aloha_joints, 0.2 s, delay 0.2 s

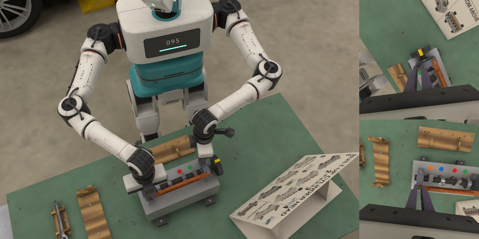R joints 87 29 -82 68 -95 95 -147, 580 -206 168, 1 0 -100, -9 100 0, 12. L joints 86 10 -82 77 -96 96 148, 495 8 165, 0 0 -100, 99 -16 0, 12. Torso joints 389. Base. Camera 1039 -197 1342, -52 12 -84, 26 96 -2
[1.494, 0.174, -1.428, 1.349, -1.674, 1.677, 2.575, 0.09, 1.518, 0.508, -1.428, 1.181, -1.665, 1.657, -2.567, 0.09, 0.389, 0.000, 0.000, 0.000]

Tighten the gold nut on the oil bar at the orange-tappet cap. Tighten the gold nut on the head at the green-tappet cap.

[1.500, 0.175, -1.437, 1.349, -1.666, 1.670, 2.260, 0.00, 1.513, 0.509, -1.419, 1.183, -1.670, 1.660, -2.253, 0.00, 0.389, 0.000, 0.000, 0.000]
